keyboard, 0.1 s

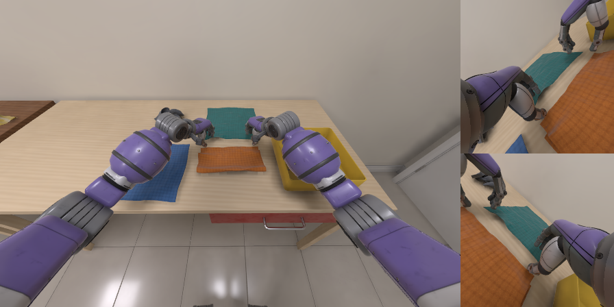R 91 441 491, -8 97 22, -32 -24 92, 43, tips 15 18 124, 21 76 125, 4 76 125, -13 74 122. L -95 445 482, 9 97 22, -39 23 -89, 39, tips 15 -21 124, 21 -74 125, 4 -75 125, -12 -72 122. Base. Head 0 48. Camera 1290, 0 74 67, 100 0 0

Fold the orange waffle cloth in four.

R> s1 k1 q4 l1 x8 thumb 0 1 0 index 0 -1 0 middle 0 -1 0 ring 0 1 -1 L> s1 k1 e3 x1 index 0 1 0 ring 0 2 0
